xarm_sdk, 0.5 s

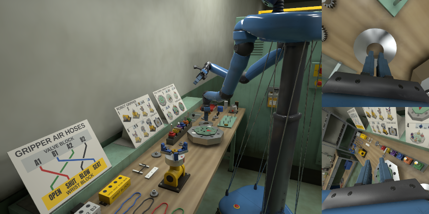R 535 220 1215, -27 82 -50, 80 -10 -59, 22. L 538 95 862, 0 0 -100, -87 49 0, 13. Base. Camera -871 1334 1542, 84 -46 -29, -49 -87 -3
right.set_servo_cartesian([534.6, 220.1, 1215.0, -130.3, -38.8, 46.5])
right.set_gripper_position(203)
left.set_servo_cartesian([538.0, 94.9, 862.5, -180.0, -0.2, -119.3])
left.set_gripper_position(115)
base.move(0.0, 0.0, 0.0)

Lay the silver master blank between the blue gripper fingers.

right.set_servo_cartesian([534.0, 220.3, 1215.3, -130.4, -38.8, 46.6])
left.set_servo_cartesian([539.3, 93.9, 831.4, -180.0, -0.2, -119.8])
base.move(-0.1, 0.1, 0.0)
